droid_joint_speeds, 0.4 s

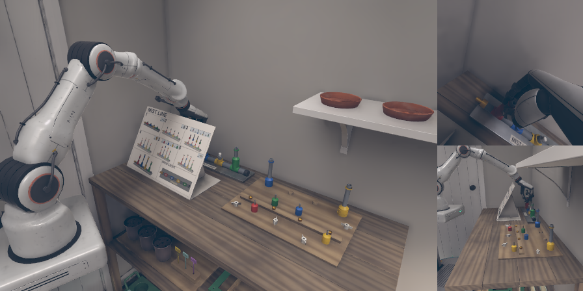R joints -29 37 82 -17 28 8, 721 376 111, -1 2 -100, 93 36 0, 5, tips 21 52 176, 34 79 178, 9 77 177, -14 58 81, -31 58 73. Torso joints 488. Base. Camera 110 -726 639, 52 74 -41, 82 -57 2

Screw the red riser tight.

[-0.21, 0.10, -0.18, -1.19, 0.65, 1.66, 1.00, 0.000, 0.000, 0.000, 0.000, 0.000, 0.000, 0.000, 0.000, 0.000, 0.000, 0.007, -0.004, 0.000, 0.000, 0.000, 0.000, 0.000, 0.000, 0.000]
